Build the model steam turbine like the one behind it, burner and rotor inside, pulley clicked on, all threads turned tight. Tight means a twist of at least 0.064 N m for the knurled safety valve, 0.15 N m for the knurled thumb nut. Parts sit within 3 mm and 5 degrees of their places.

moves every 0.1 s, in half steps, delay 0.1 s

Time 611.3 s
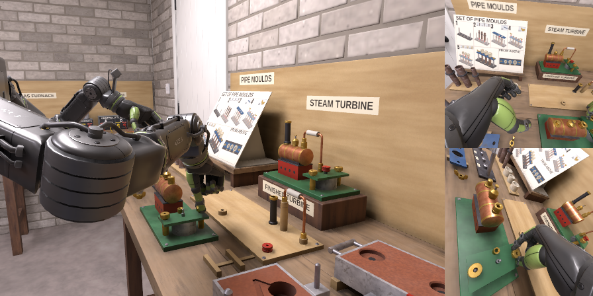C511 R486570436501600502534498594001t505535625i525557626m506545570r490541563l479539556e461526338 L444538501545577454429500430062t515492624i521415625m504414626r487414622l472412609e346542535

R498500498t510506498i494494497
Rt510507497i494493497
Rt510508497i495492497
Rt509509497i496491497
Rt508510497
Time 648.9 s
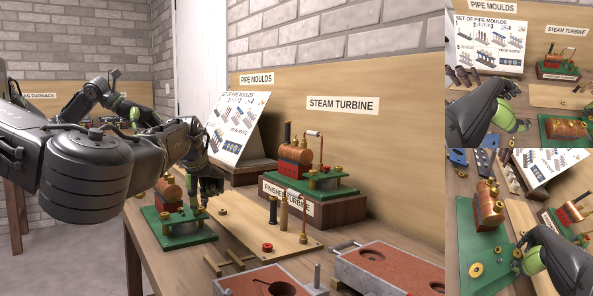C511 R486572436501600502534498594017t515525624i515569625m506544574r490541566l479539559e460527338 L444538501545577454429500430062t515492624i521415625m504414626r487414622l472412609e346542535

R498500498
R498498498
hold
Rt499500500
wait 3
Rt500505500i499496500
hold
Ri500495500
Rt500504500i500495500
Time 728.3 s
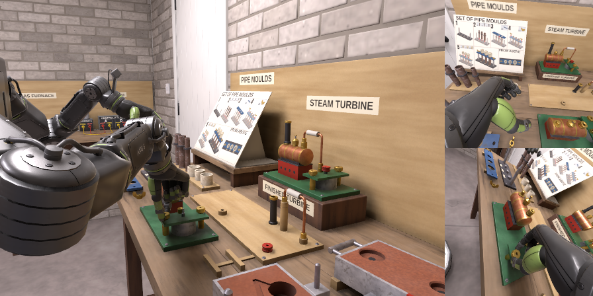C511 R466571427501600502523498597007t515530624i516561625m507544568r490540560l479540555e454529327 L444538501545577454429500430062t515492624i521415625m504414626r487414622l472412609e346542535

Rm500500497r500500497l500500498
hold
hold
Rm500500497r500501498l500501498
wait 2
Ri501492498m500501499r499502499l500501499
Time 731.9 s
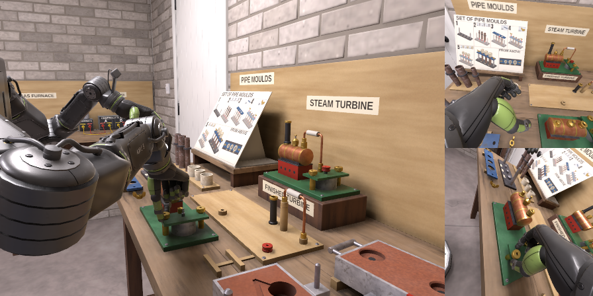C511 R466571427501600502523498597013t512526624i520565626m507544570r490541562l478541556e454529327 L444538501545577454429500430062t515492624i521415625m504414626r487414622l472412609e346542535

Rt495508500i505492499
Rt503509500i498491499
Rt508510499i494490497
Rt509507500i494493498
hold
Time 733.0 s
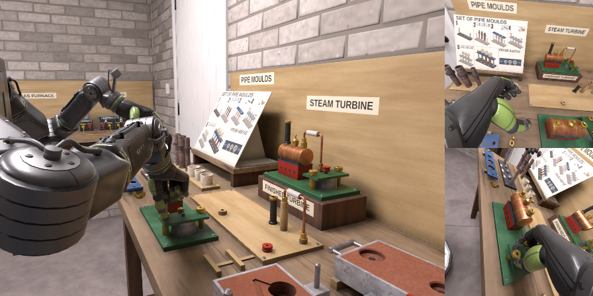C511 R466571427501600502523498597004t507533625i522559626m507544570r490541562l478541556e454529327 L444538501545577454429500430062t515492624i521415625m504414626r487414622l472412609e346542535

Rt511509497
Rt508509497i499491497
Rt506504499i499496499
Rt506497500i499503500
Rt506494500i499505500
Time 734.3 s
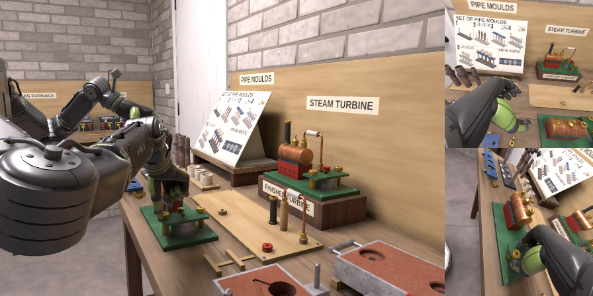C511 R466571427501600502523498597013t516527624i515566626m507544570r490541562l478540556e454529327 L444538501545577454429500430062t515492624i521415625m504414626r487414622l472412609e346542535

Rt499504500i500494500
Rt500504500
Rt501504500i501494500m500500501
Rt501503499i501494498
Rt503528489i505471486m500500498r500500498l500500499
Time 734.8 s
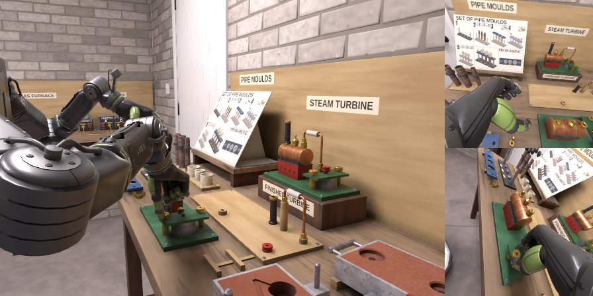C511 R466571427501600502523498597006t515531624i517560625m506544573r490540565l479539559e454529327 L445538501545577454429499430062t515492624i521415625m504414626r487414622l472412609e346542535

Rt507547473i511454468m500500497r500500497l500500497
Rt510554461i513449456m500500497
Rm500500497r500500497l501501497
Rt510553462i513448457m500500497r500500497
Rm500500497l501501498
Rm500500497r500500497l500500498
R500494504
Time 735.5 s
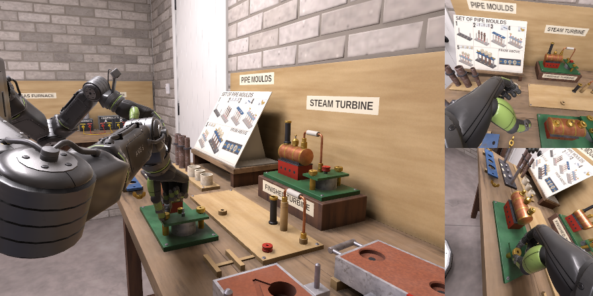C511 R465572426501600501523498597002t515537622i516565624m506544569r490540561l479540555e454529327 L444537500545577454429500430062t515492624i521415625m504414626r487414622l472412609e346542535

Rm500500497r500501497l500500498
R500496504
R500494504t510547464m500500497r500501498l500501498
R498494502
hold
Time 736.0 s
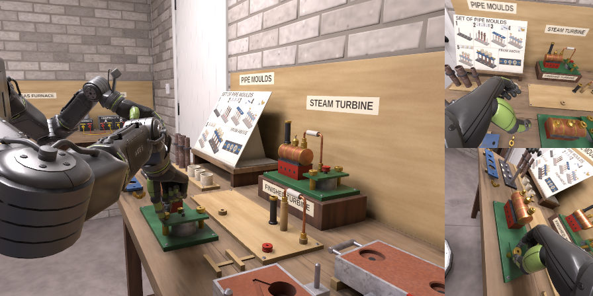C511 R465572426501600502523498597002t515538622i515566624m506544564r490541557l478541552e453529326 L445537501545577454429500430062t515492624i521415625m504414626r487414622l472412609e346542535

Rm500501499r499501499l500501499
hold
R498494502
Rr500502499
hold
R500494502
hold
R498494502
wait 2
R500494502
hold
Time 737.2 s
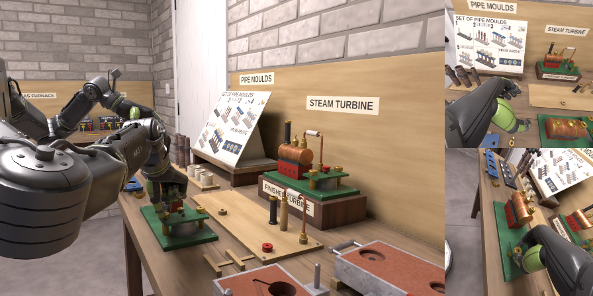C511 R465572425501600502523498597001t515540621i515568625m506545563r490543556l478542551e453529325 L445538501545577454429500430062t515492624i521415625m504414626r487414622l472412609e346542535

R498494500
hold
hold
R500494502500500498500
hold
R500494502500500500500
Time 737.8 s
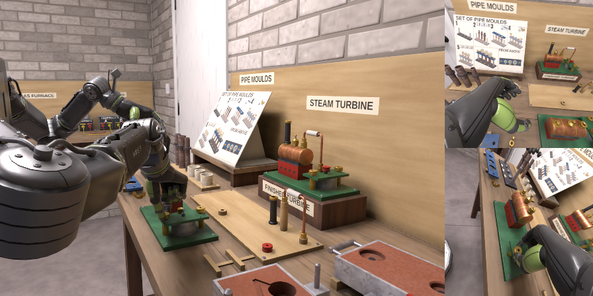C511 R465572425502600502523498597001t515541621i515569625m506545563r490543556l478542551e453529325 L444538501545577454429500430062t515492624i521415625m504414626r487414622l472412609e346542535

hold
hold
hold
R500494502500504500500
R500494502500508500500
R500494502500508498500
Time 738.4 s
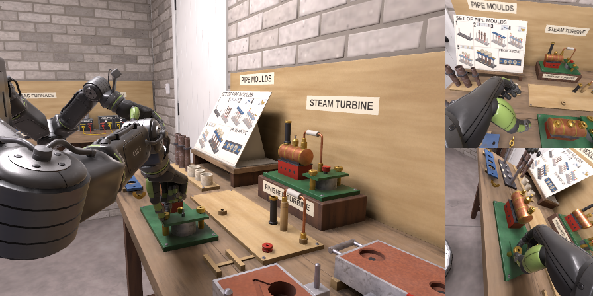C511 R465572425501600502524498597001t515541621i515569625m506545563r490543556l478542551e453529325 L444538501545577454429500430062t515492624i521415625m504414626r487414622l472412609e346542535

R500494502500508498500
R500494502500510500500
R500494502500510500500
R500494502500508500500
R502494502500508500500
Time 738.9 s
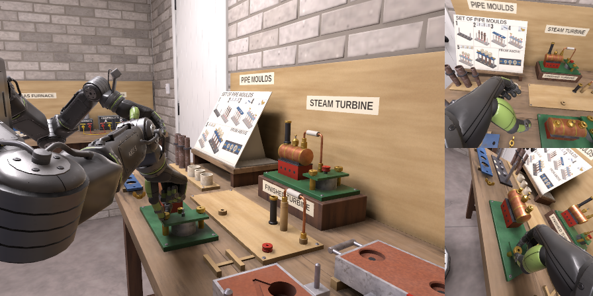C511 R465572425502600503532497595001t513541621i515569625m506545563r490543556l478542551e452530325 L444538501545577454429500430062t515492624i521415625m504414626r487414622l472412609e346542535

R502494502498508500500
R502494502498510498500
R502494502500510498500
R502494500500508500500
R502494500500508500500
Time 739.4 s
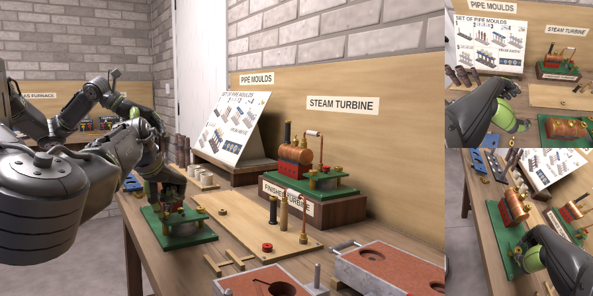C511 R465572425502600502538497592001t512541620i516569625m506545563r490543556l478542551e452531325 L444538501545577454429500430062t515492624i521415625m504414626r487414622l472412609e346542535

R504494500500510500500
R504494500500510498500
R502494500498510498500
R504494500498510500500
R504494500500508500500
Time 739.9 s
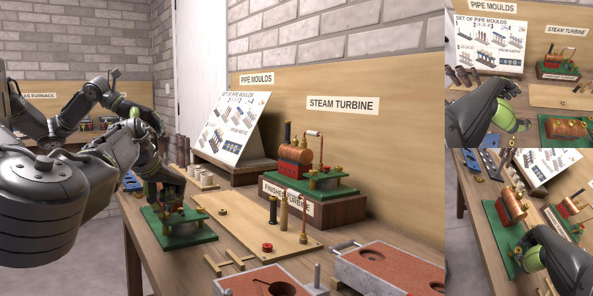C511 R464572425502600502545497589000t511542620i516569625m506545563r490543556l478542551e452531326 L444538501545577454429500430062t515492624i521415625m504414626r487414622l472412609e346542535

R504494500500506498500
R504494500498506498500
hold
R504494500500504500500t516543466i514440457
R504494498500504500500
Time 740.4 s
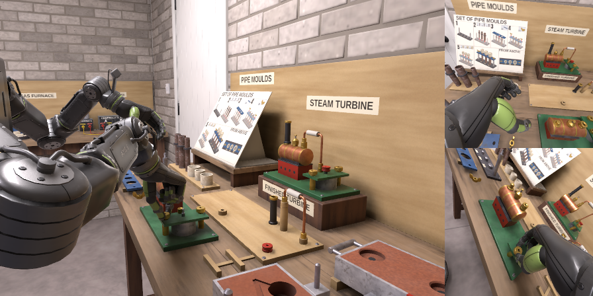C511 R464572425501600502548497588000t510542620i516569625m506545563r490543556l478542551e452532326 L444538501545577454429500430062t515492624i521415625m504414626r487414622l472412609e346542535

hold
R504494500498504498500
R504494500498506498500
hold
R504494500500504500500
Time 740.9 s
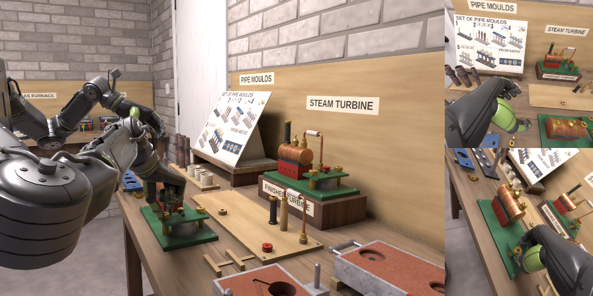C511 R465572425502600502550497586001t513541621i516569624m506545563r490543556l478542551e452532326 L444538501545577454429500430062t515492624i521415625m504414626r487414622l472412609e346542535

R504494500500504500500
R504494498500506498500
hold
hold
R504494500498506500500
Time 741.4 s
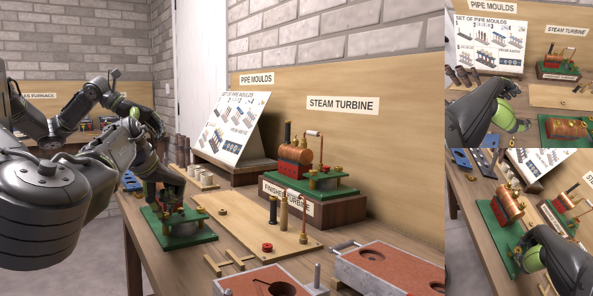C511 R465572425502600503552497585001t513541621i516569624m506545563r490543556l478542551e452533326 L444538501545577454429500430062t515492624i521415625m504414626r487414622l472412609e346542535

Rt514544464i515440458
R504494498500504500500
R504494498500504500500
R504494498500506498500
R498498500500500500500
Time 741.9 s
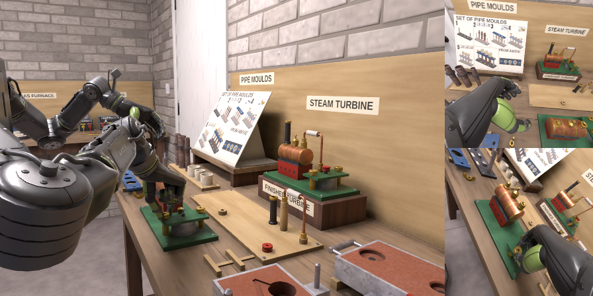C511 R465572425501600502554497584001t513541621i516569624m506545563r490543556l478542551e452533327 L444538501545577454429500430062t515492624i521415625m504414626r487414622l472412609e346542535

hold
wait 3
Rt509528484i507460484
Rt501503499i500496499
Rt500498500i500502500
Rt501498500i500505500
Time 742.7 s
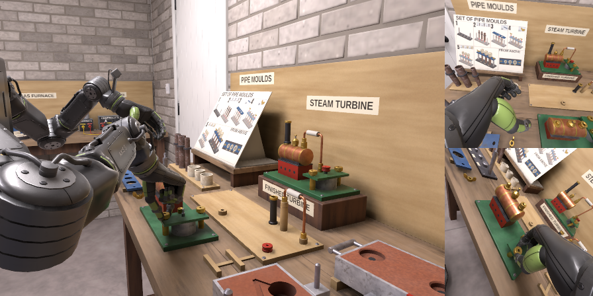C511 R464572425501600503553497585002t512539621i515568625m506545563r490543556l478542551e452533327 L444538501545577454429500430062t515492624i521415625m504414626r487414622l472412609e346542535

Rt502489500i500509500m500499502r500499502l500499501
Rt502482502i500509500m500499506r500498504l500498504
Rt502484502i500504500m500498507r500496505l501497504
Rt501492502i500497500m500499507r500498506l501499505
Ri500494500m500500505r500500504
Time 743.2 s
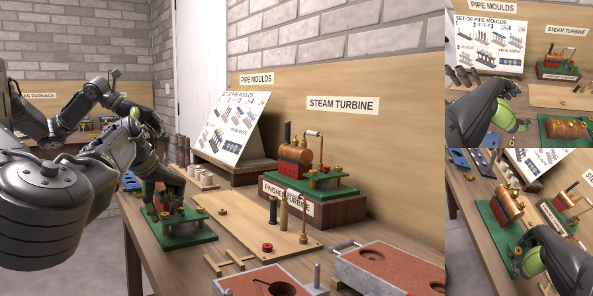C511 R464572425501600502553497584023t514523623i515579625m506543568r490541559l478540554e452533327 L444538501545577454429500430062t515492624i521415625m504414626r487414622l472412609e346542535

Rm500501504r500501503l500500503
Ri500498501r500500502
Rr500500502l500500502
Rr500500502
Ri500499500l501500501
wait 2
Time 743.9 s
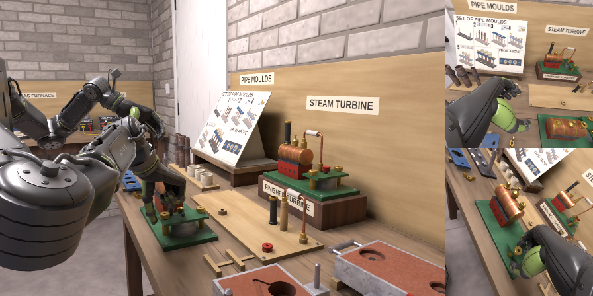C511 R464572425501600502554498584023t515521624i515573626m506544574r490541566l479539559e452533327 L444538501545577454429500430062t515492624i521415625m504414626r487414622l472412609e346542535

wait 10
R498498498500492500500
R498498498500486500500
R500498498500484498500
R500498500500486498500
R498498500500486500500
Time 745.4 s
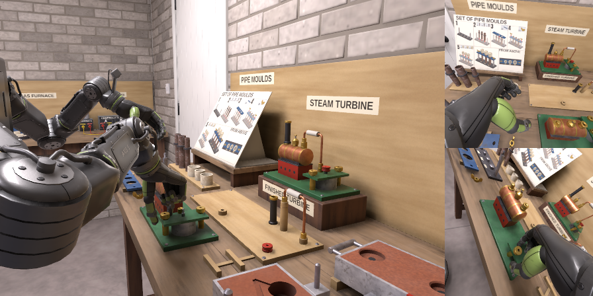C511 R465572425502600502544497590023t515521624i515573626m506544574r490541566l479539559e452532326 L444538501545577454429500430062t515492624i521415625m504414626r487414622l472412609e346542535

R498498500500484500500
R498498500500484500500
R498498498500484500500
R498498498500484500500
R498498498500486500500
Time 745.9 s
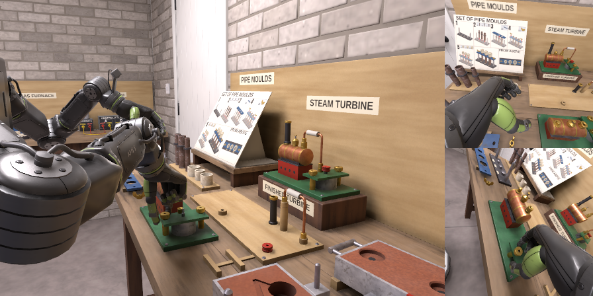C511 R465572425501600502532497595023t515521624i515573626m506544574r490541566l479539559e452530325 L444538501545577454429500430062t515492624i521415625m504414626r487414622l472412609e346542535

R498498500500486500500
R498498500500486500500
R498498500500490500500
hold
R498498498
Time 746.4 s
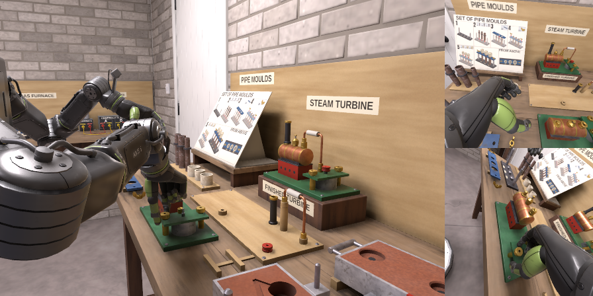C511 R465572425501600502521498598023t515521624i515573626m506544574r490541566l479539559e453529325 L444538501545577454429500430062t515492624i521415625m504414626r487414622l472412609e346542535

hold
hold
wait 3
R498494500
R498472500
R504446502
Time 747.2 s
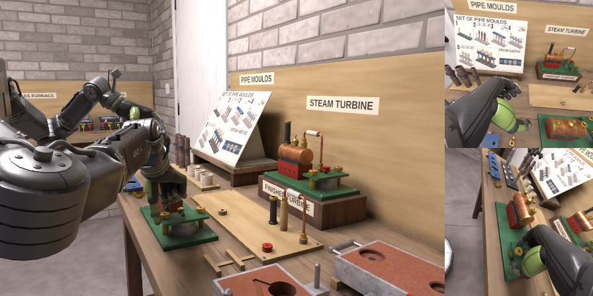C511 R464572425501600502521498598023t515521624i515573626m506544574r490541566l479539559e453529325 L444538501545577454429500430062t515492624i521415625m504414626r487414622l472412609e346542535

R523436511500504500500
R542442521500506500500t501504501i500495500
R561466531498510500500
R568492536498510500500t501500500i500498499
R562512534500510500500t500506499i500493499m500500499r500500499l500500499
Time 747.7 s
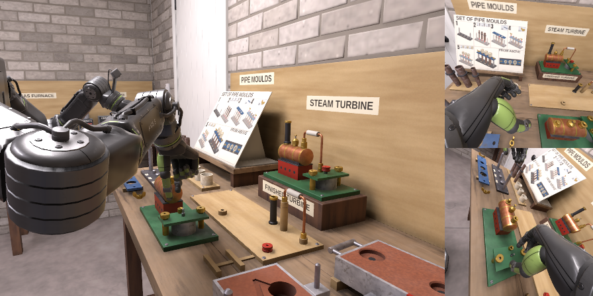C511 R475559431501600501526498596017t515524625i515569626m506544574r490541566l479539559e459526334 L444538501545577454429500430062t515492624i521415625m504414626r487414622l472412609e346542535

R551522526500508498500t500501500i500499500m500500501r500499500l500500501
R532528516500506498500m500500501e506506521
R515532508m500500501r500500501l500500501
R504524502
R500514500
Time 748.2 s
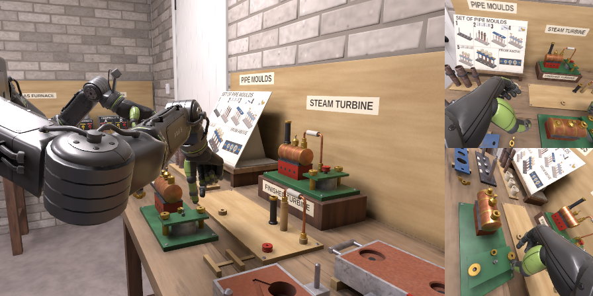C511 R485565436501600501531498595016t515525625i515568625m506543575r490540566l479539560e460527339 L444538501545577454429500430062t515492624i521415625m504414626r487414622l472412609e346541535

R500504498
R498502498
hold
hold
hold
R498508498t500501500
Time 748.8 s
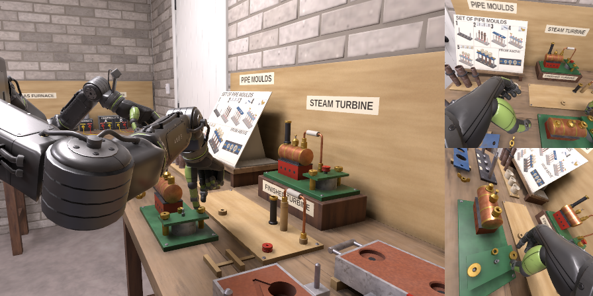C511 R486567436502600501531498595016t515525625i515568625m506543575r490540566l479539560e460528339 L444538501545577454429500430062t515492624i521415625m504414626r487414622l472412609e346541535

R498518498
R498520498500500502500
R500514498
R500508498
hold
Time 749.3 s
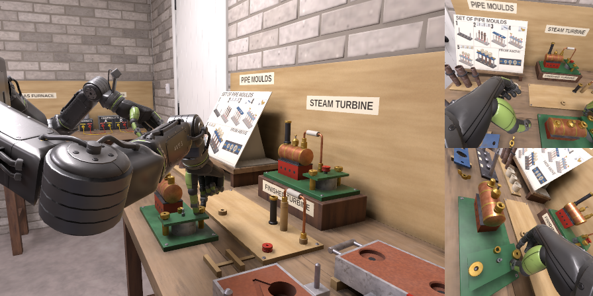C511 R486571436501600501531499595015t515526625i515568625m506543575r490540566l479539560e459530339 L444538501545577454429500430062t515492624i521415625m504414626r487414622l472412609e346541535

R498498500
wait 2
Rt500500499
Rt500506500i500495500
hold
Ri500495500
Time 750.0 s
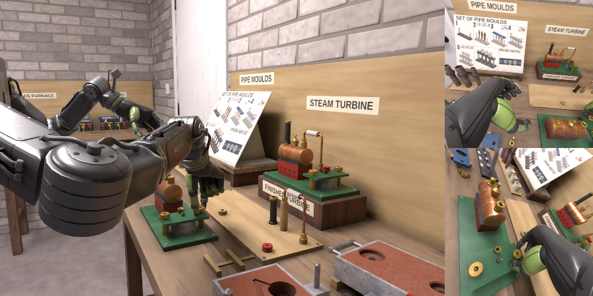C511 R486572436501600501531499595013t515527624i515567626m506543575r490540566l479539560e459530339 L444538501545577454429500430062t515492624i521415625m504414626r487414622l472412609e346541535

Rt500501500i500494500
Rt500504499i500497499m500500499
Rt501508498i501494498m500500498r500500498l500500498
Rt501511497i501492497m500500497r500500497l501500497
Ri501493498m500500497r500500497
Ri501492498m500500497r500500497l501501497
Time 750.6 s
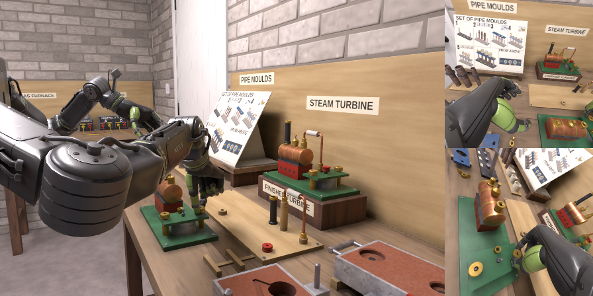C511 R486572436501600501531499595007t515531625i515562625m506544572r490540564l479539558e459530339 L444538501545577454429500430062t515492624i521415625m504414626r487414622l472412609e346541535

Rm500500497r500500497
Rm500500497r500500497l500500498
Rm500500497r500500497l500500498
hold
Rm500500497r500501497l500501498
hold
Rm500500497l500501498
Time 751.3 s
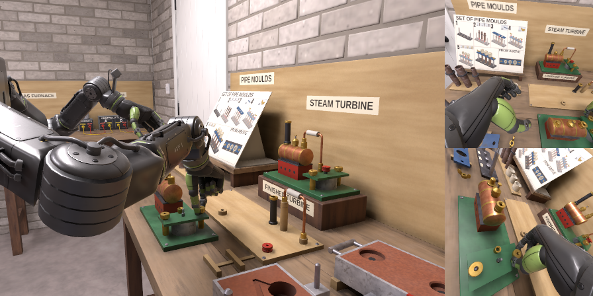C511 R486572436501600501531498595007t515531625i515562625m507544566r490541558l479541553e459530339 L444538501545577454429500430062t515492624i521415625m504414626r487414622l472412609e346541535

Rm500500497r499501498l500501498
hold
hold
Rt500509498m500501499r500502499
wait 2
Rt501504499i501496499m500499502r500499501l500500501
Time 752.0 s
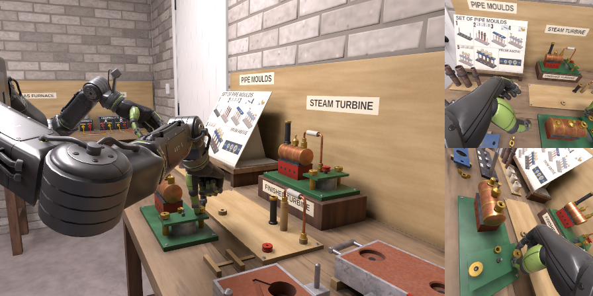C511 R486572436501600501531499595007t515531625i515562625m507545562r490543556l478542551e459530339 L444538501545577454429500430062t515492624i521415625m504414626r487414622l472412609e346541535

Rt500496500i500504500m500499503r500498502l500499502
Rt498495500i501505500m500499503r500498503
Rt494497500i506503500m500500503l501499502
Rt489502500i511498500r500500502
R498498498t487506500i512494500m500500502r500500502l501500502
Rt491507500i508493500
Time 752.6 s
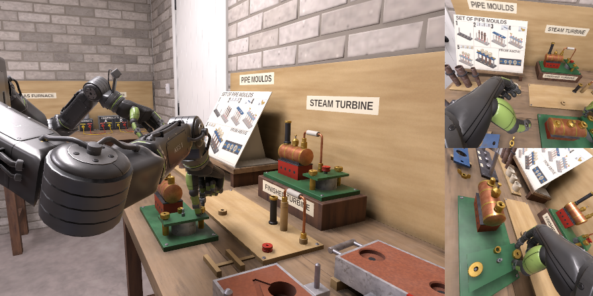C511 R486572436501600501531499595012t510528625i522566626m507544567r490541559l478541554e459530339 L444538501545577454429500430062t515492624i521415625m504414626r487414622l472412609e346541535

Rt498508499i501493499m500500501
Rt505510499i496491498m500500501r500500501
Rt508510499i494490497l500500501
Rt509506500i496494499m500500501
Rr500500501
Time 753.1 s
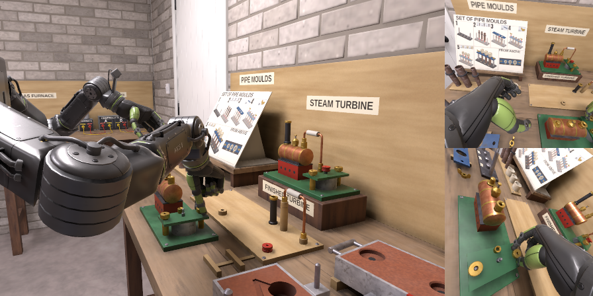C511 R486572436501600501531499595000t503536625i526556625m507544569r490541561l478541556e459530339 L444538501545577454429500430062t515492624i521415625m504414626r487414622l472412609e346541535

Rt510506499i497495498
Rt510506498i495495497
Rt511507498i495495497
Rt511508497i494494497m500500501
Rt511509497i495493497
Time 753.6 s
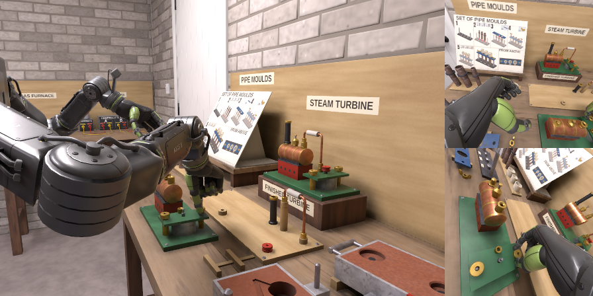C511 R485572436501600501531499595003t507533625i522559625m507544569r490541562l478541556e459530339 L444538501545577454429500430062t515492624i521415625m504414626r487414622l472412609e346541535

Rt511509497i496492497
hold
Rt508499500i498502500
Rt507496500i499505500
Rt505496500i499505500
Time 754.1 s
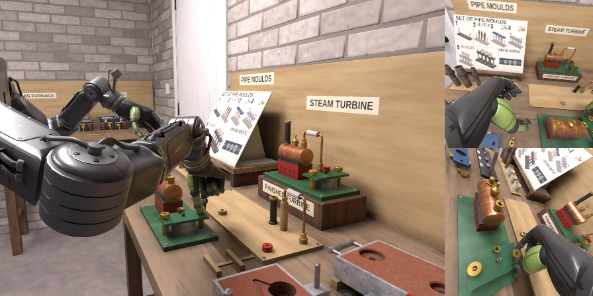C511 R486572436501600501531498595009t515529624i516563625m507544570r490541562l478541556e459530339 L445538501545577454429500430062t515492624i521415625m504414626r487414622l472412609e346541535

Rt497497500i502503500
Rt490500500i509500500
Rt486505500i513496500
Rt488507500i512494500
Rt495508500i505493500
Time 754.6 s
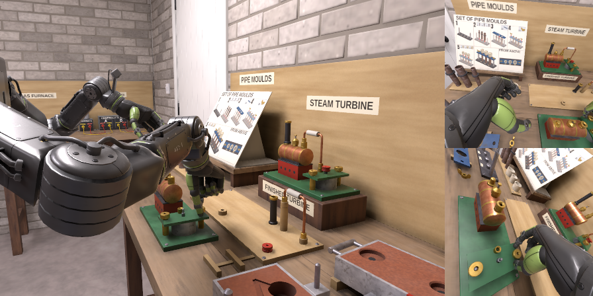C511 R486572436501600501531499595008t503531625i528563626m507544570r490541562l478541556e459530339 L444538501545577454429499430062t515492624i521415625m504414626r487414622l472412609e346541535

Rt502509500i498491499
Rt507511499i494489497
Rt509507500i495492498
Rt509506499
Rt509506499i496495498
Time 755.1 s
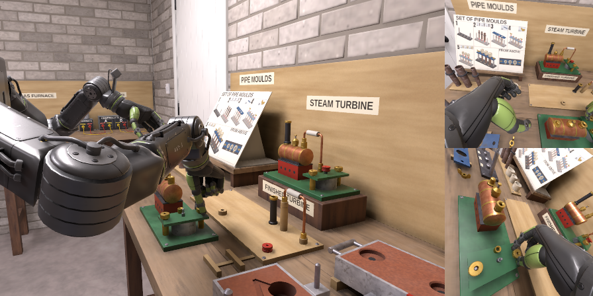C511 R486572436501600501531499595000t503536625i526556625m507544570r490541562l478541556e459530339 L444538501545577454429500430062t515492624i521415625m504414626r487414622l472412609e346541535

Rt510506498i496495497
Rt510507498i495495497
Rt511507497i495495497
Rt511508498i494494498
Rt512509498i495493498
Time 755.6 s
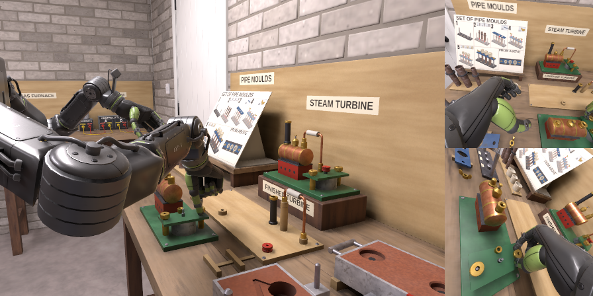C511 R485572436501600501531499595004t507532624i521559625m507544570r490541562l478541556e459530339 L444538501545577454429500430062t515492624i521415625m504414626r487414622l472412609e346542535

hold
Rt508510497
Rt506505498i499496498
Rt506498500i499503500
Rt506495500i499505500
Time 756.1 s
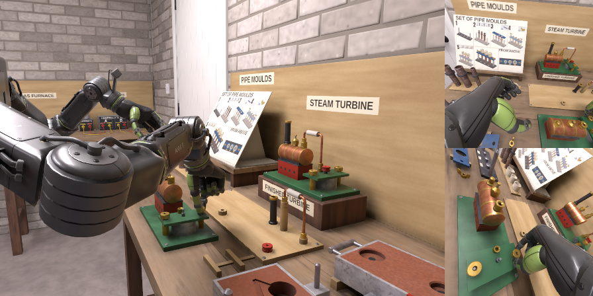C511 R486572436501600501531498595007t511531624i516562625m507544570r490541562l478541556e459530339 L445538501545577454429500430062t515492624i521415625m504414626r487414622l472412609e346541535

hold
Rt501497500
Rt499499500
hold
Rt500501500
Rt499500500m500500502r500500502l500499502
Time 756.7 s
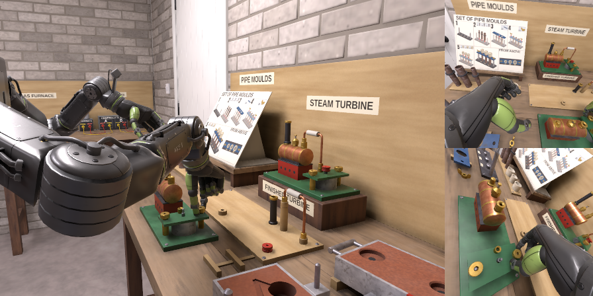C511 R486572436501600501531499595013t516526624i515566626m507544570r490541562l478541556e459530339 L444538501545577454429499430062t515492624i521415625m504414626r487414622l472412609e346541535

Ri500501500l501498503
Rt499503500i500496500m499500504r500499504l501499503
Rt500505500i501494500
Rt500505500i501494500l500500501
Rt500505500i500498499
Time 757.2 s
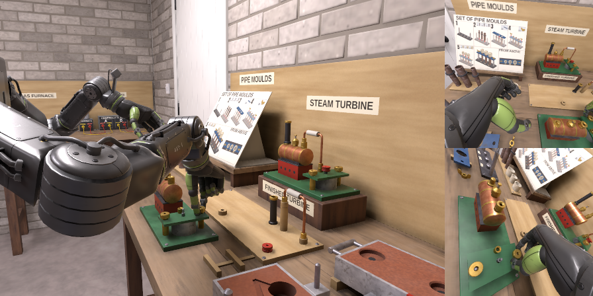C511 R486572436501600501531498595009t515530625i515564626m506544574r490540566l479539559e459530339 L444538501545577454429500430062t515492624i521415625m504414626r487414622l472412609e346541535

Rt501516495i503482494m500500499r500500499
Rt505538482i508461479m500500497r500500497l500500498
Rt506542476i509458474l501500497
Rt504535483i507464481m500500497r500500497
Rt503528487i506470486m500500497r500500497l501501497
Rt503528488m500500497r500500497
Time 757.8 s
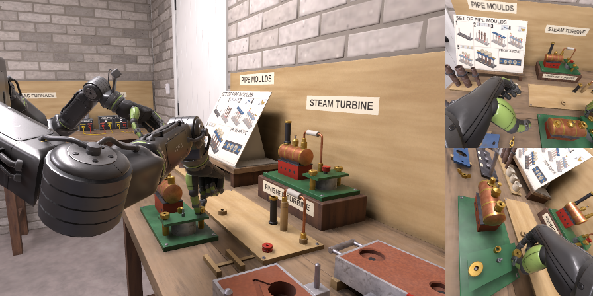C511 R486572436501600501531498595005t515532624i515561625m506544570r490540562l479539556e459530339 L444538501545577454429500430062t515492624i521415625m504414626r487414622l472412609e346541535

Rm500500497r500500497l500500498
Rm500500497r500500497l500500498
hold
Rm500500497r500501498l500501498
hold
Rm500500497l500501498
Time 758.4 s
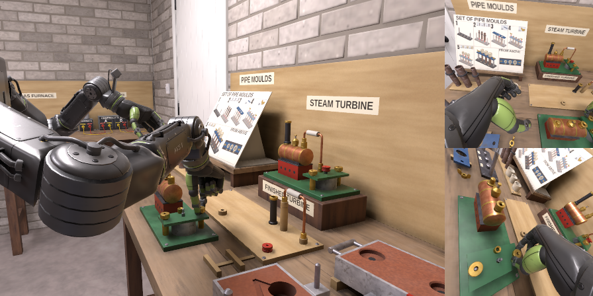C511 R486572436501600501531498595005t515532624i515561625m506544565r491540558l479541552e459530339 L444538501545577454429500430062t515492624i521415625m504414626r487414622l472412609e346541535

Rm500501498r499501499
hold
hold
Rm500500499r500501499l500501500
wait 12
R498498498498502500500
R498498498498504500500
R498498498500506500500
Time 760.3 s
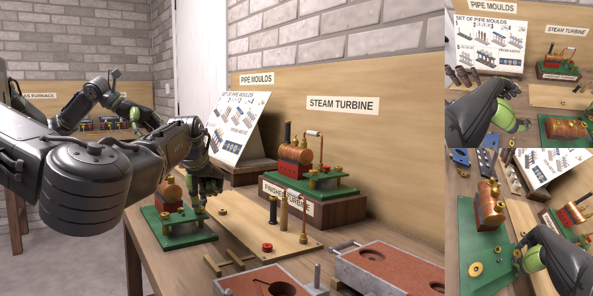C511 R486572436501600501533499594006t515532624i515561625m506545562r490542556l478542551e459530339 L444538501545577454429500430062t515492624i521415625m504414626r487414622l472412609e346541535

R498498498500508500500
R498498498500508500500
R498498498500508500500
R498498498500508500500
R498498498500508500500
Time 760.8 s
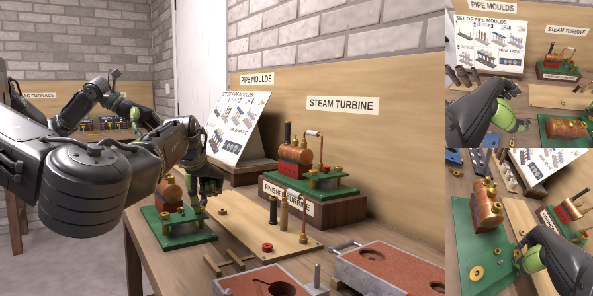C511 R486572436501600501539499592006t514532624i515561625m506545562r490542556l478542551e459531339 L444538501545577454429500430062t515492624i521415625m504414626r487414622l472412609e346541535

R500498498500508500500
R500498498500508500500
R498498498500508500500t507533485i507467483r500501499
R500498498500508498500t508539480i508461478
R500498498500508498500t509544475i510457473
